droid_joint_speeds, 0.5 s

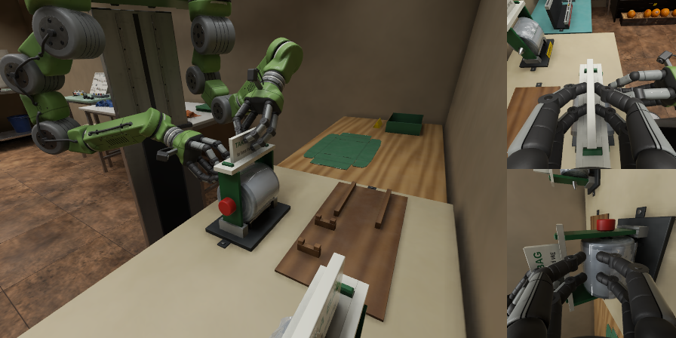R joints -49 -59 49 111 126 49 30, 411 15 146, 88 33 -34, -32 -13 -94, 14, tips 18 -15 147, 18 15 146, -18 15 147, -18 -15 147. L joints 7 -33 78 84 99 -137 86, 455 66 220, 26 -68 -69, -95 -32 -4, 3, tips 19 8 146, 18 -11 146, -18 -9 145, -18 10 145. Torso joints 729. Base. Camera 921 -238 400, -75 51 -41, 58 81 -4

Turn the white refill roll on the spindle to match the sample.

[-0.18, 0.08, -0.39, -0.07, -0.45, -0.13, 0.66, 0.89, 0.000, 0.000, 0.000, 0.000, 0.000, 0.000, 0.000, 0.000, 0.000, 0.000, 0.000, 0.000, 0.00, 0.00, 0.00, 0.00, 0.00, 0.00, 0.00, 1.00, 0.000, 0.000, 0.000, 0.000, 0.000, 0.000, 0.000, 0.000, 0.000, 0.000, 0.000, 0.000, 0.000, 0.000, 0.000, 0.000]
